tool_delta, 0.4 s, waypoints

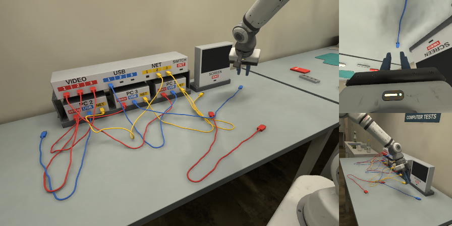R 317 298 801, 25 85 46, -88 0 47, 25. Camera 412, -2 53 85, 100 5 0

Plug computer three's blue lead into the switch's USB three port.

R479509591505499507500
